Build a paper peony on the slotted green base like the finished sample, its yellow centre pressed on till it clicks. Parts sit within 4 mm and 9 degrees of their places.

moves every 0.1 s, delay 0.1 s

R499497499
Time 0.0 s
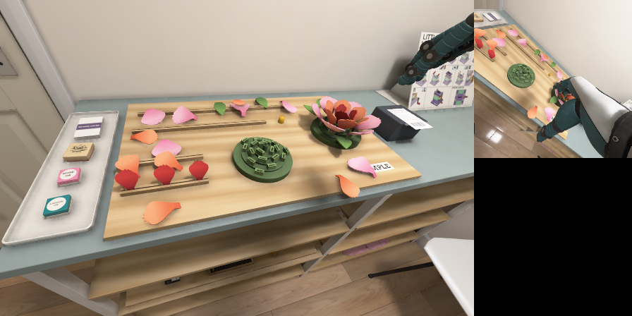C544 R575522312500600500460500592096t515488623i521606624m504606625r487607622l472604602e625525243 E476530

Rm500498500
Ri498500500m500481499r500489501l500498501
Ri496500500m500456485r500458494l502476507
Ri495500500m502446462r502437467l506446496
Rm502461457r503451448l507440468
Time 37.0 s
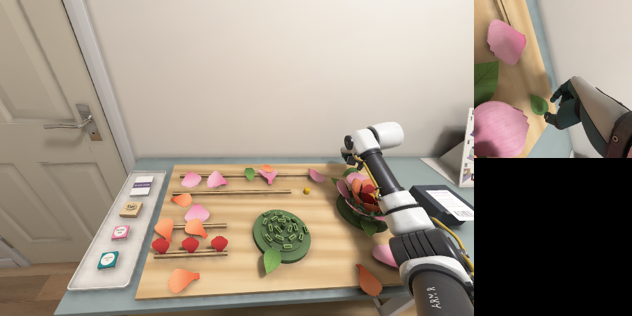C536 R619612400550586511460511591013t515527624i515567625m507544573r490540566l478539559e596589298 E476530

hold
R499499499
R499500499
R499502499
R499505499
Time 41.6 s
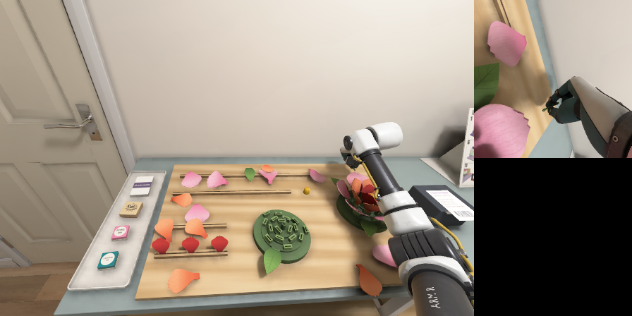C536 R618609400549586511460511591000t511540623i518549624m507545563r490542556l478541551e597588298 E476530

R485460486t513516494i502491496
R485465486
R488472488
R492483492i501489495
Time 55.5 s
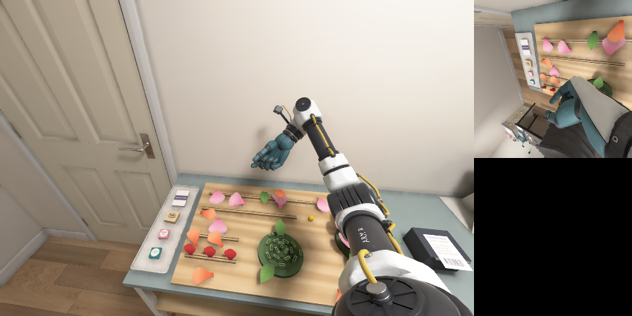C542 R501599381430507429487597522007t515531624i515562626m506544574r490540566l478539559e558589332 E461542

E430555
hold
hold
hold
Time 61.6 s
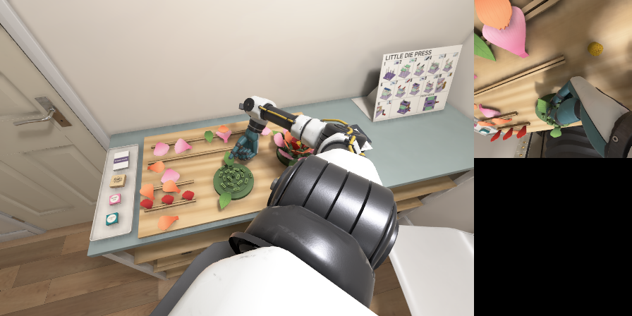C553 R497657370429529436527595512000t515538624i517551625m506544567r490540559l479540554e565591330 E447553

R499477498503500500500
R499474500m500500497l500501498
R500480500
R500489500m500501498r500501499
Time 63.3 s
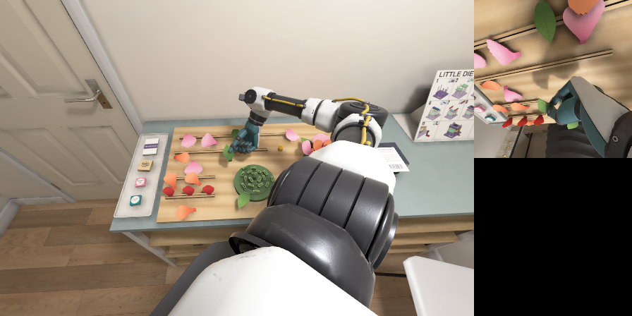C553 R497647370429531437527595516000t515538624i517551625m506545562r490543556l478542551e570579333 E447553

R510492499500490500500
R519489500501482501500
R524497500501478501500
R524509500501478501500
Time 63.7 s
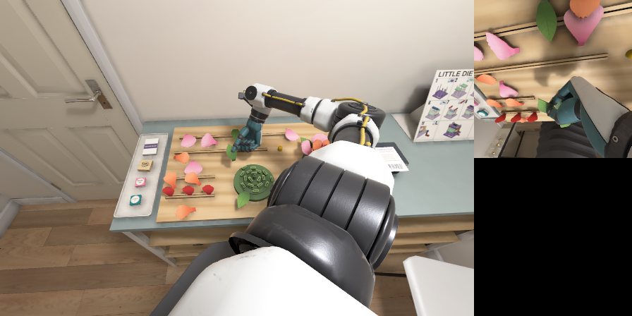C553 R503645370440531426524595521000t515538624i517551625m506545562r490543556l478542551e568581334 E447553

R514520498500486501500
R505522498
R500515497
R499505498
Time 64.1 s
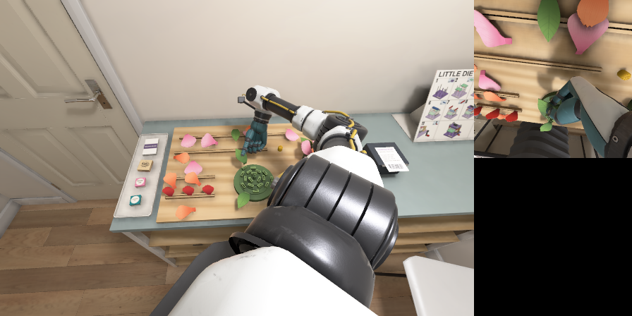C553 R509653370453530417519595524000t515538624i517551625m506545562r490543556l478542551e562591332 E447553

hold
hold
hold
R499500501499500500500t502508498
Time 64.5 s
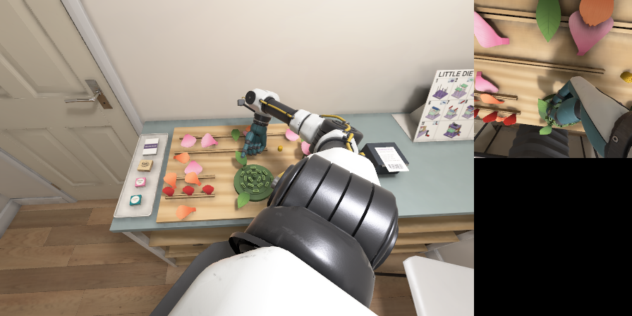C553 R508654369453530417519595524000t515538624i517551625m506545562r490543556l478542551e562592332 E447553

R498502502
R497503501
R499502499
R499501499
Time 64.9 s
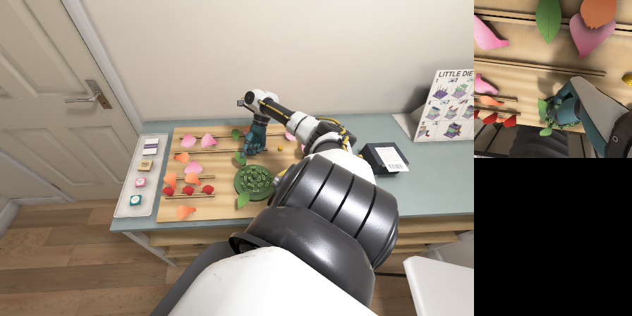C553 R508655370453529417519595523000t515538624i517551625m506545562r490543556l478542551e559594332 E447553

R499502498
R499502498
R500502499
R500502499
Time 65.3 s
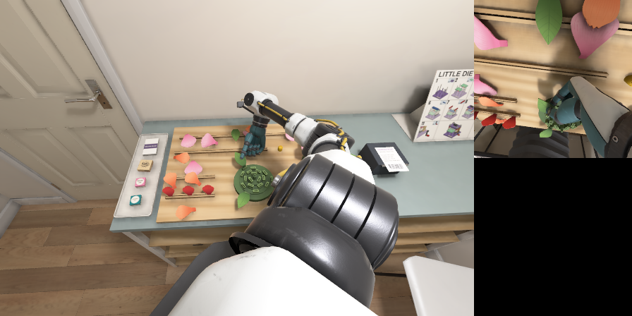C553 R508657370453529417519595523000t515538624i517551625m506545562r490543556l478542551e558595331 E447553

R500503498
R500504498
R500503498
R500501498
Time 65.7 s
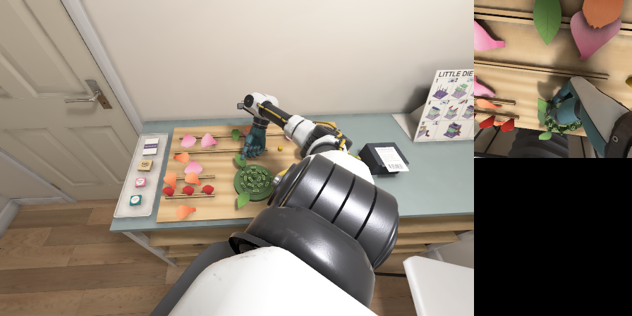C553 R508659370453529417519595523000t515538624i517551625m506545562r490543556l478542551e557596331 E447553

hold
hold
hold
Rt501504499i501496499
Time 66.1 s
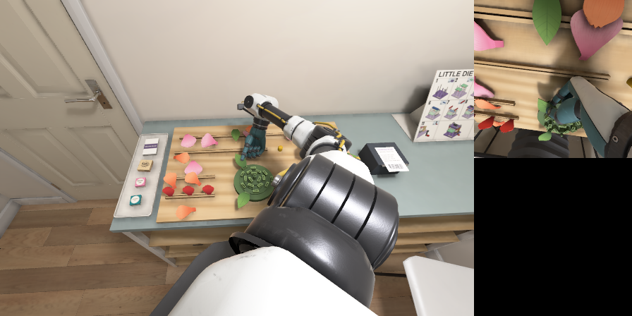C553 R508659370453529417519595523000t515538624i517551625m506545562r490543556l478542551e557596331 E447553

Rt500501500i500499500
Rt500498500i500502500
Rt500496500i499504500
Rt500492499i498512499m500499503r500499502l500499501
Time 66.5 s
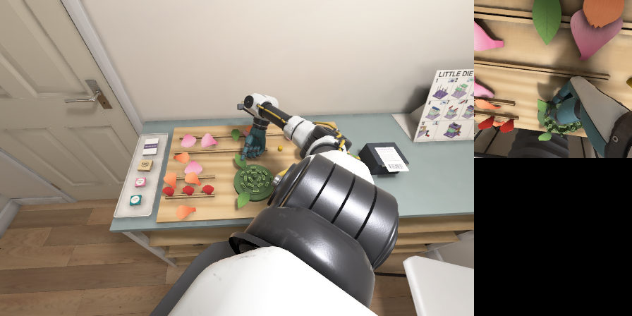C553 R508659370453529417519595523000t515535625i517551625m506545562r490543556l478542551e557596331 E447553

Rt500492500i498515499m500499507r501496503l501497503
Rt500497500i499510499m500498505r500499505l501498505
Ri500503500m500500507r500499503
Rt500502500r500501505l500500502
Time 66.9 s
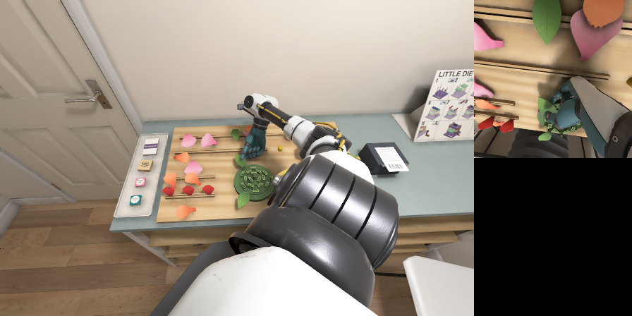C553 R508659370453529417519595523009t515530624i515564625m506543569r490541561l479539555e557596331 E447553

Rm500501504l500500502
Rm500500502
Rr500500502l500500502
Rm500500501
R500497500r500499501l501500502
R505496509r500499501
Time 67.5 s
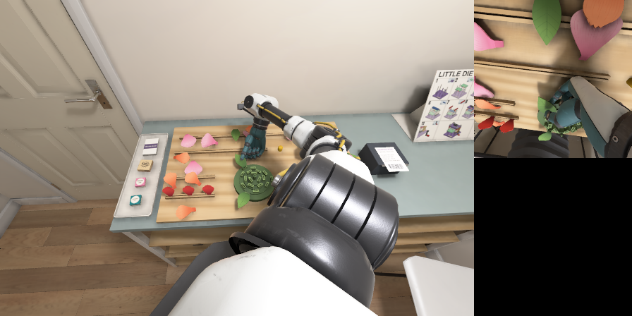C553 R508659370453529417519595523008t515531624i516563625m506543574r490541565l478539558e557596331 E447553

R509492517500499501500t500493500i499507500
R508479519503495503500t500492500
R504468517508490505500
R501470514513484509500
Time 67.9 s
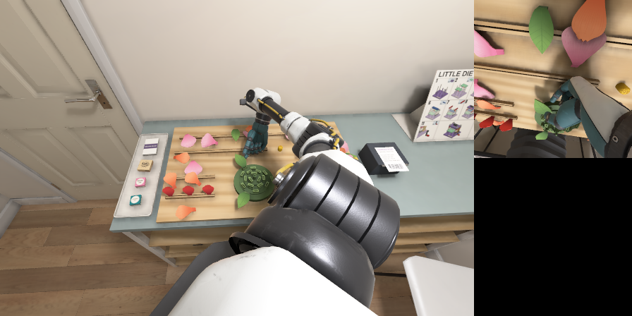C553 R511654377456531416515595527017t515524624i515569625m506544574r490540566l479539560e554593335 E447553

R498481511516479512500i500501500
R496489510518476513500
R495492510518476513500
R494493510518476512500
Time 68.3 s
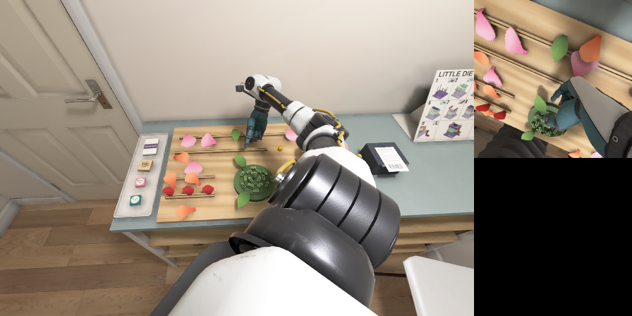C553 R511647382476545414488587548019t515523624i515570625m506544574r490540566l479539560e554591336 E447553

R494494510518475512500
R494495511518475512500
R494496510518474512500
R493496510518474512500
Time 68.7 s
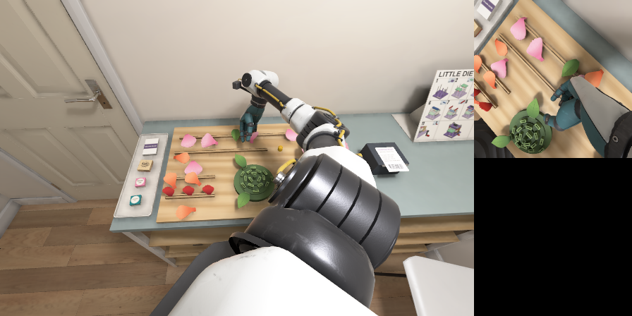C553 R510646388496563422456568558019t515523624i515570625m506544574r490540566l479539560e554590336 E447553

R494497510518474511500
R494497510517475511500
R494497510517475510500
R493497510518474510500
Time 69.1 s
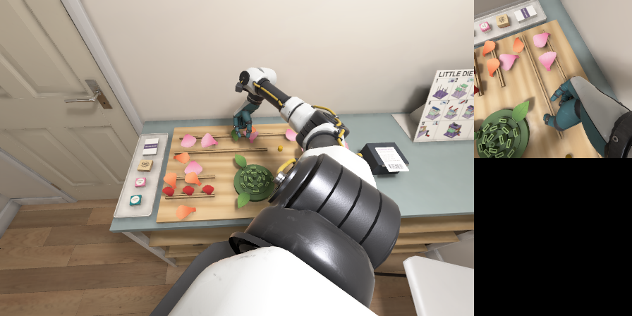C553 R508647393509580441426545550019t515523624i515570625m506544574r490540566l479539560e554590337 E447553

R493498510518474510500
R494499509518474510500
R494499509518474510500
R493499509518474509500
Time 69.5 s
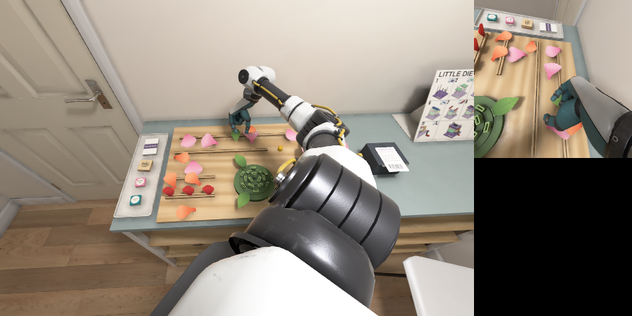C553 R506647399514594468407523528019t515523624i515570625m506544574r490540566l479539560e555589337 E447553

R493499510519474509500
R493499509519474508500
R494500509519474508500
R493502509520475508500
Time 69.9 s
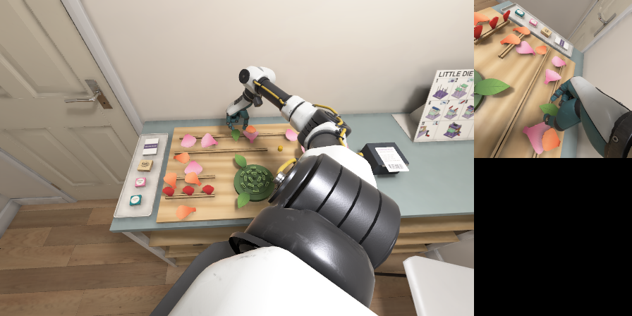C553 R503648404509600498400509496019t515523624i515570625m506544574r490540566l479539560e555589337 E447553

R493504509520475508500
R494507508520476507500
R495512506518478506500
R497519503512485504500
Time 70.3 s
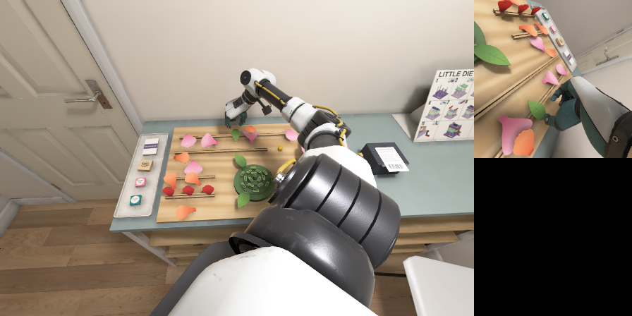C553 R500650410494596526407504464019t515523624i515570625m506544574r490540566l479539560e555591336 E447553

R498521500
R499514499
R499504498500500500500
hold
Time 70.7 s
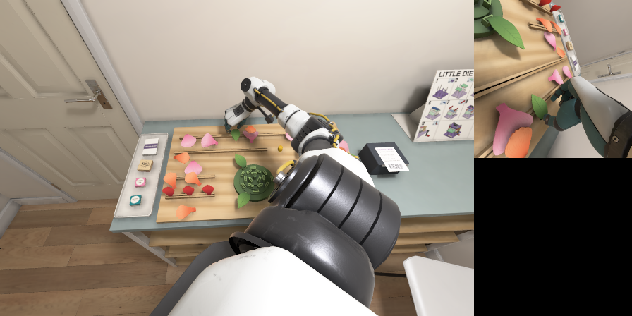C553 R499658410489594532411504455019t515523624i515570625m506544574r490540566l479539560e551594335 E447553

hold
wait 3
R501498499
hold
hold
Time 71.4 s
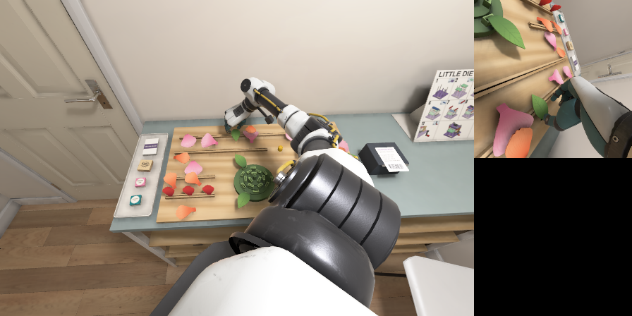C553 R499657411489594532411504455019t515523624i515570625m506544574r490540566l479539560e551594335 E447553

hold
R500498499500504500500t500503500i500498500
R499499499500509500500t501508499i501493499m500500497r500500498l500500498
R499499499500513500500t500503500i500498500m499500500r499500500l499500500
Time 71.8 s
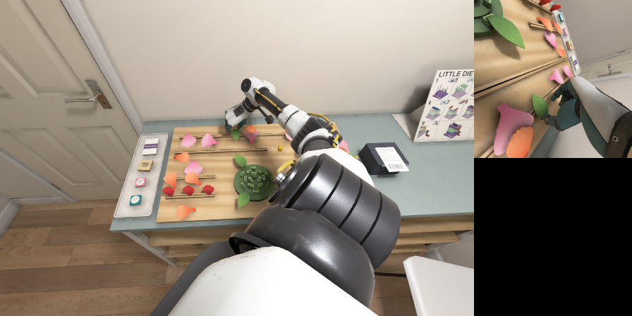C553 R499657411490594532409504459017t515524624i515569625m506544574r490540566l479539559e553594335 E447553

R499498499501515500500t500498500i500502500m500500501r500500501l500500501
R500498500501516500500
R499498500500516500500
R498498500500513500500
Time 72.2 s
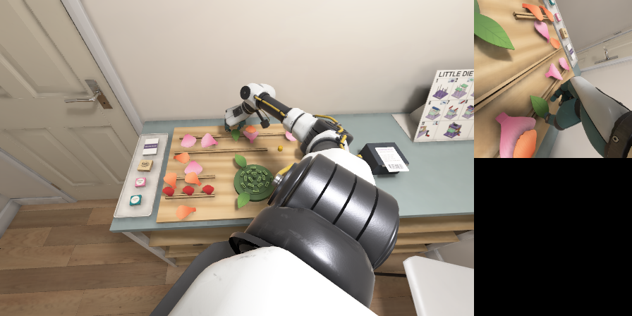C553 R499658411497594534402505479017t515525624i516569625m506544574r490540566l479539560e558593332 E447553

R498498499501510500500
hold
R500498499500502500500
hold
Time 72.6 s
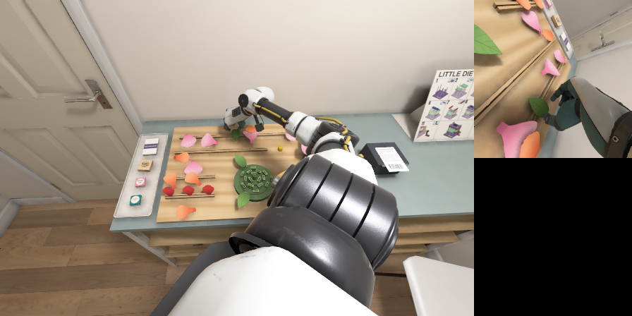C553 R499658411501594535401505490018t515524624i515570625m506544574r490540566l479539560e560593331 E447553

hold
hold
R499500499
R499502499501499501500
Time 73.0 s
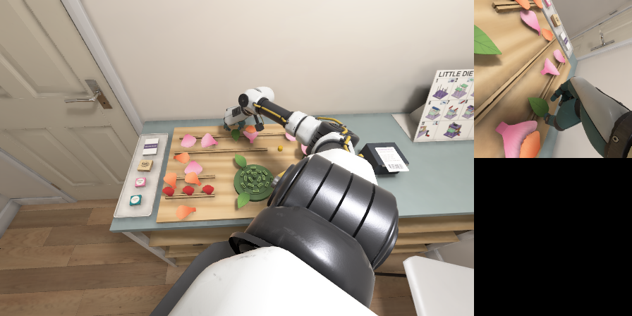C553 R499658411501594534401504490018t515524624i515570625m506544574r490540566l479539560e560594331 E447553

R499505498
R499508498
R499508499
R499506499
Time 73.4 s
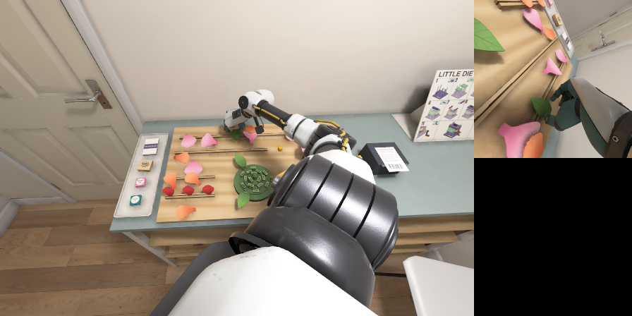C553 R499661411500594535401503490018t515524624i515570625m506544574r490540566l479539560e558596331 E447553

hold
hold
hold
Rt500505500i499497500
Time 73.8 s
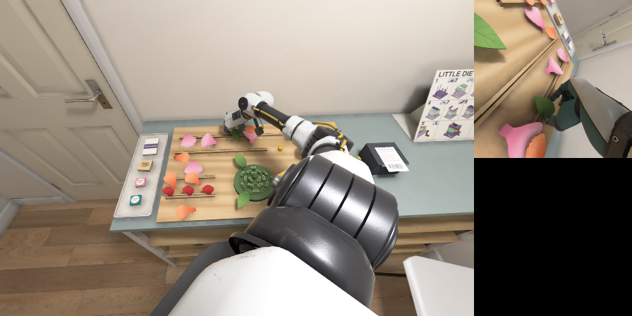C553 R499662412500594535401504490018t515523624i515570625m506544574r490540566l479539560e558596330 E447553

hold
Ri500496500
Rt501505500i501496500
Ri501496500
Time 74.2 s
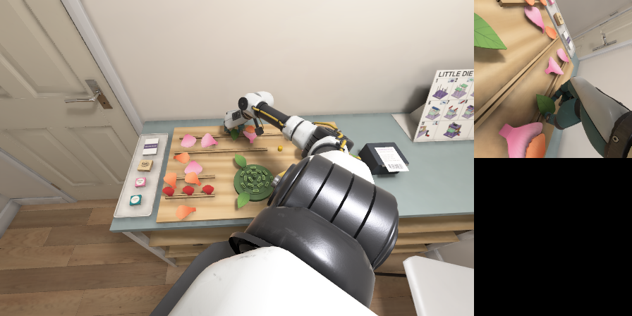C553 R499662412500594535401504490012t514527624i515566625m507544574r490540566l479539560e558596330 E447553

Rt501505500i500496500
Rt500505500i499501500
Rt500506500
Rt501506500
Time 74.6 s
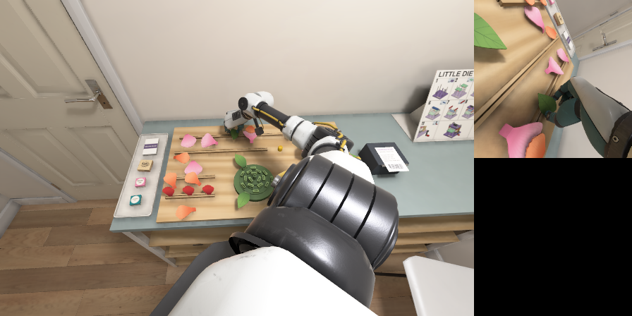C553 R499662412500594535401504490008t514532625i515565625m507544574r490540566l479539560e558596330 E447553

Rt501506500
Rt501506499
Rt500507499
hold
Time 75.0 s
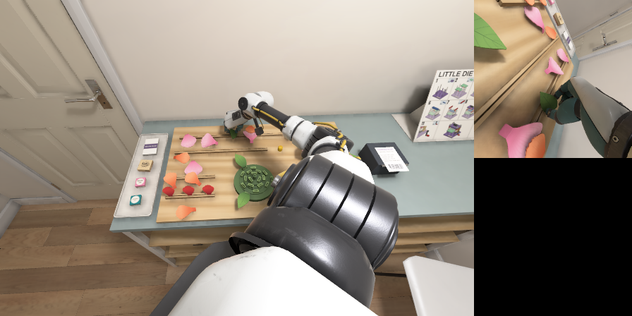C553 R499662412500594535401504490002t514538624i515566625m507544574r490540566l479539560e558596330 E447553

hold
Rt501501499i500497499
Rt501505498i501493498m500500498r500500498l500500498
Rt502505498m500500497r500500497l501500497
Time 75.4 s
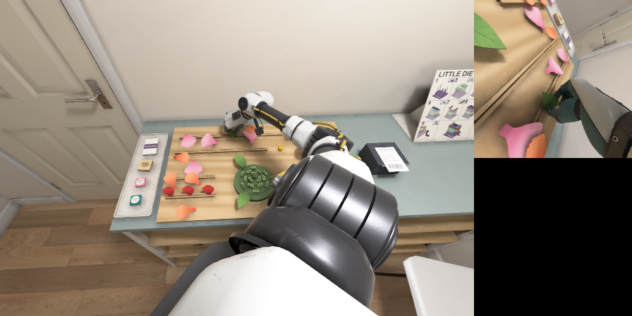C553 R499662411500594535401504490000t514541623i515563624m507544574r490540566l479539559e558596330 E447553

R500498499i501495499m500500497
R500497499t501504499m500500497r500500497l501500497
Rm500500497r500500497
R499496499t501504499m500500497r500500497l500500498
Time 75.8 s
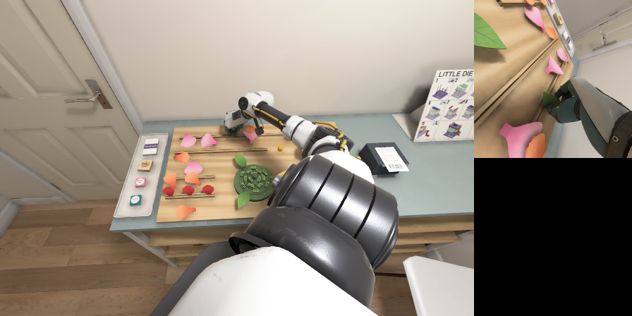C553 R499662412500594535401504490000t515543623i516560624m507544570r490540562l479539556e558596330 E447553

R499495499m500500497r500500497l500500498
R499494498m500500497l500501498
R500494498m500500497r500501498l500501498
R500494499m500500497
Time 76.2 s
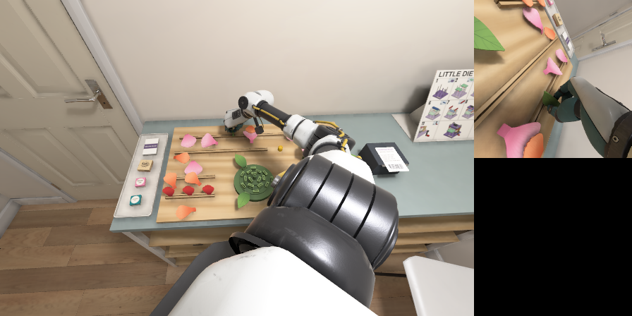C553 R499660411500594535401504490000t515544623i516559624m507544566r491540559l479540553e559595331 E447553

R500494499t500502499m500501498r499501498l500501499
Rr499501499l500501499
hold
R500492499i500498500r500502499
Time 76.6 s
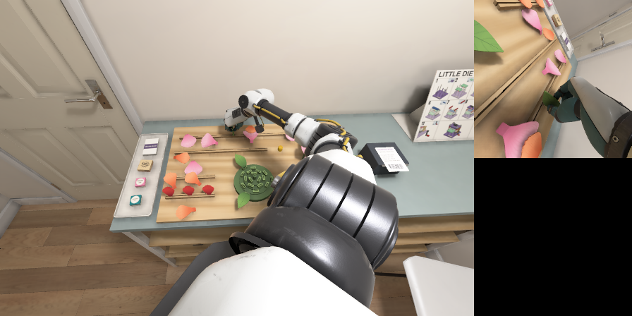C553 R499659411500594535401504490000t515544623i516559624m507545564r490541557l478541552e559594331 E447553

R500482499
R500472499
R499464499i500497499
R499469498
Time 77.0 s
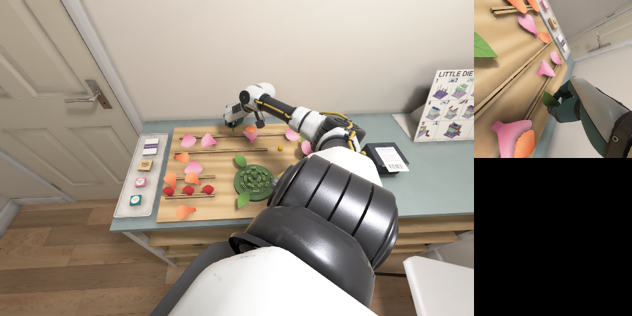C553 R499650412500594535401504490000t515544622i516559624m507545564r490543557l478541552e564587333 E447553

R499482498
hold
hold
hold
hold
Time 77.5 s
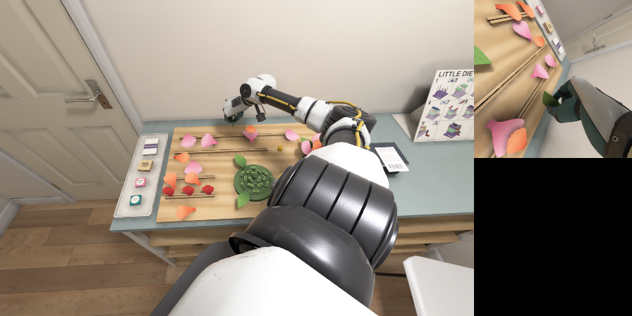C553 R499646411500594535401504490000t515544623i516559624m507545564r490543557l478541552e566583334 E447553

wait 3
R496500492498501501500
R492501486496501503500
R491501483495501504500
R492500483495500503500
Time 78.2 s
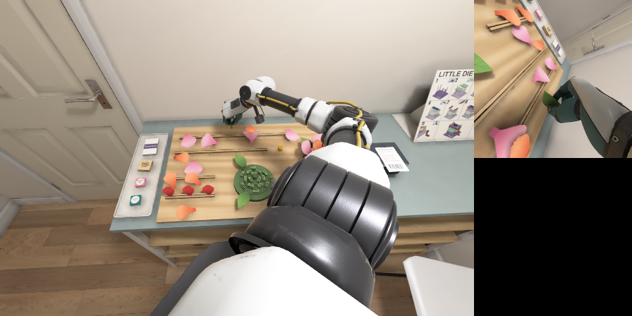C553 R496647407497595531400500491000t515544623i516559624m507545564r490543557l478541552e567582334 E447553

R495500489497500502500
R497499495
Rt499502499
hold
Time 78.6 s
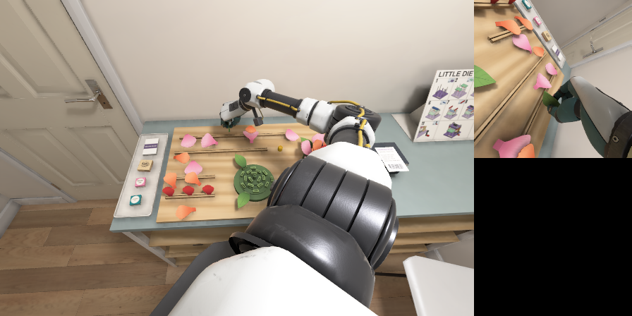C553 R495647405495596528400498491000t515544622i516559624m507545564r490543557l478541552e568582334 E447553

hold
Rt500502500 B497501498
B487503492
B473507484
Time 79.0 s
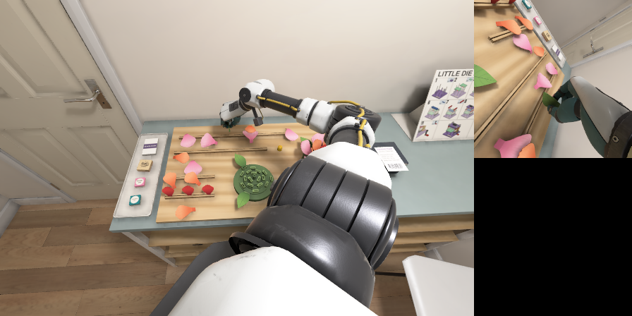C553 R495648404496596528400498491000t515544623i516559624m507545564r490543557l478541552e569582332 E447553

Rt500503499 B460511477
Ri500497499 B450513471
B444515468
B444515467
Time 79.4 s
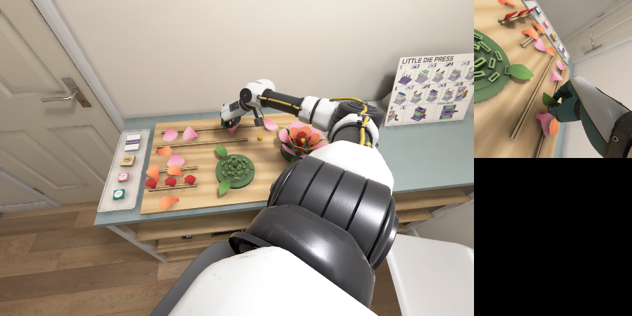C553 R495647404495596528400498491000t515545623i516559624m507545564r490543557l478541552e569580333 E447553

B448515469
B454513472
B464510478
B477506486
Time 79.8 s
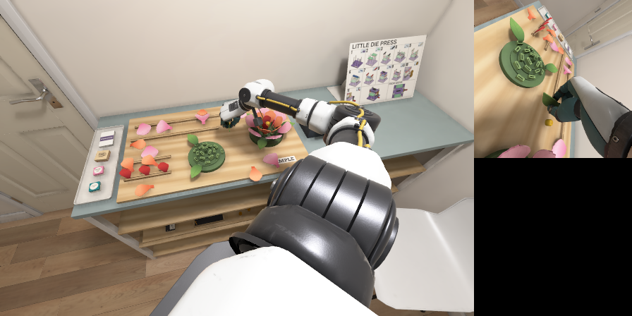C552 R494647405495596528400497491000t515545623i516559624m507545564r490543557l478541552e566583335 E447553

hold
hold
hold
hold
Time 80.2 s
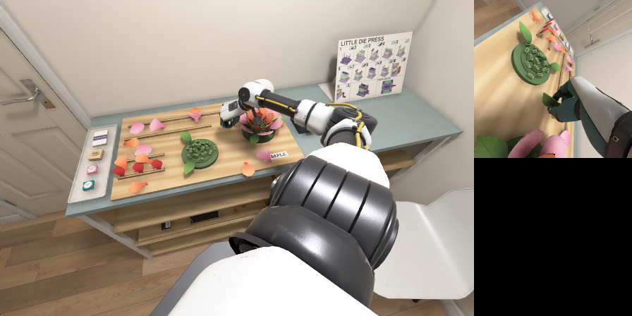C553 R494648405495596528400498491000t515545623i516559624m507545564r490543557l478541552e567583333 E447553

R502496496
hold
hold
Rt501502499
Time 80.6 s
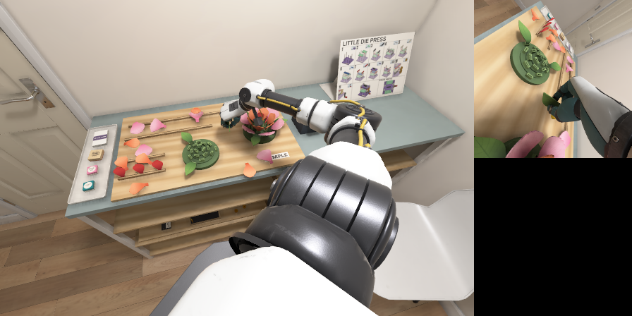C553 R495647405495596528400498491000t515545623i516559624m507545564r490543557l478541552e567581334 E447553

hold
hold
R496500497506494497500
R494500494512487493500
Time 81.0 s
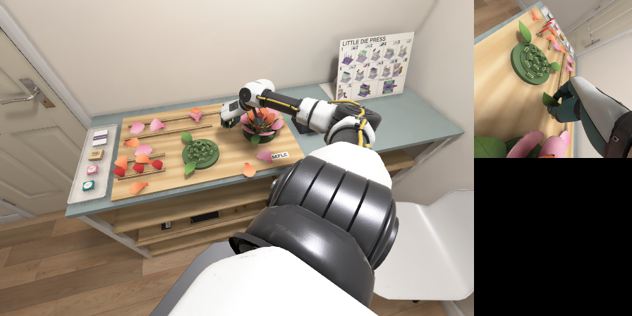C553 R494647404496595531401499488000t515544623i516559624m507545564r490543557l478541552e568582333 E447553

R493500492517482491500
R493500492520479490500
R493500492521478489500
R493500492521478489500
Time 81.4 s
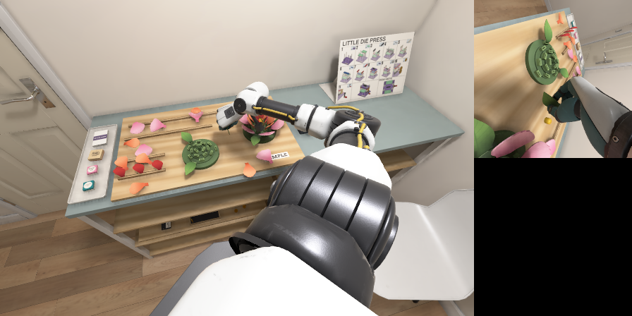C553 R492647403496584553409519463000t515544623i516559624m507545564r490543557l478541552e568585331 E447553

R494500492520479489500t500503499
R495499491520479489500
R496498491521479489500
R496498491521479489500
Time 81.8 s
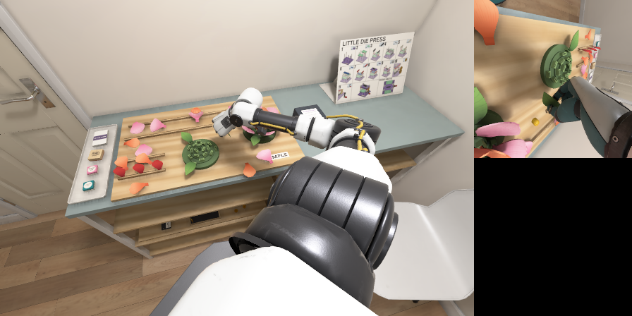C553 R490647401489567574428545448000t515544623i516559624m507545564r490543557l478541552e570588328 E447553

R496498490521478489500
R496498490520479488500
R497497490521479488500
R497497490521479489500
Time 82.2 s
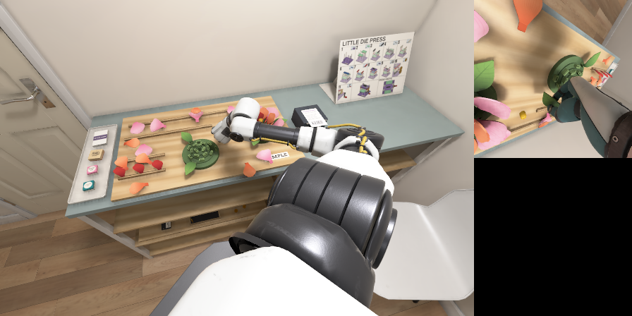C553 R488646397474546585454571447000t515544623i516559624m507545564r490543557l478541552e572592324 E447553

R498496490521479489500
R498496491520480488500
R497496490521480488500
R497497490521480488500
